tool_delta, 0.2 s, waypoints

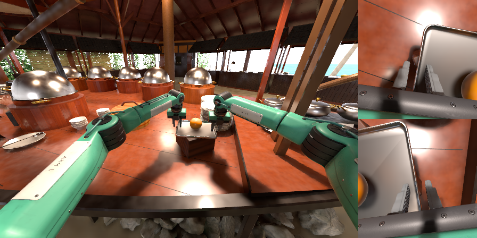R 223 372 631, 2 97 26, 100 1 -9, 30. L -10 373 689, 3 97 25, 100 0 -10, 30. Camera 521, 0 43 90, 100 0 0

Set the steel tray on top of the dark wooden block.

R502499495500500500506 L502499495500501500506
